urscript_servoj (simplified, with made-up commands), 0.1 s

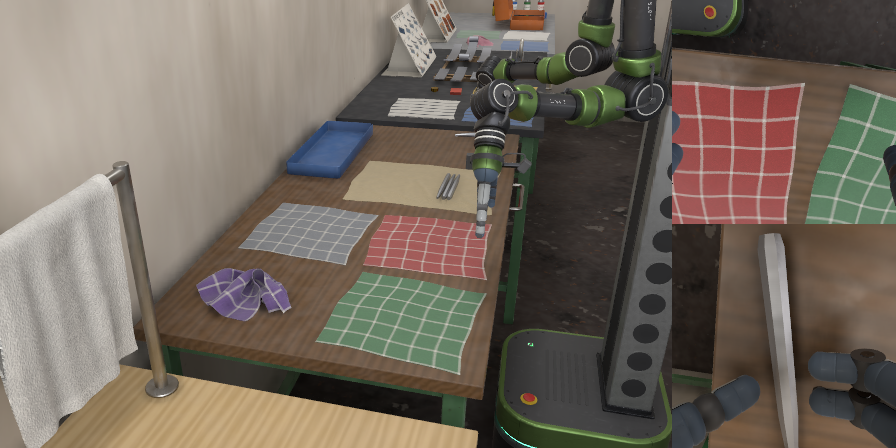R joints 34 -4 84 -32 -52 -125, 380 -481 856, 0 0 -100, -26 97 0, 27, tips 0 -22 129, 12 22 130, -12 22 130. L joints 33 -17 117 -33 -78 -122, 310 439 983, 0 0 -100, 0 100 0, 126, tips 0 75 145, 12 -74 147, -12 -74 147. Torso joints 813. Base. Camera 252 1702 1585, 26 -86 -45, -96 -28 -3
right: servoj([0.6008, -0.0733, 1.4656, -0.5572, -0.9099, -2.1903])
right: rq_move(200)
right: set_thumb([0.000, -0.022, 0.129])
right: set_index([0.012, 0.022, 0.130])
right: set_middle([-0.012, 0.022, 0.130])
left: servoj([0.5741, -0.2899, 2.0349, -0.5831, -1.3586, -2.1363])
left: rq_move(0)
left: set_thumb([0.000, 0.075, 0.145])
left: set_index([0.012, -0.074, 0.147])
left: set_middle([-0.012, -0.074, 0.147])
set_torso([0.813])
set_base([0.000, 0.000, 0.0000])

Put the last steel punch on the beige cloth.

right: servoj([0.5980, -0.0623, 1.4112, -0.5778, -0.8734, -2.1571])
right: rq_move(199)
right: set_thumb([0.000, -0.023, 0.129])
right: set_middle([-0.012, 0.021, 0.130])
set_base([0.000, 0.000, 0.0002])
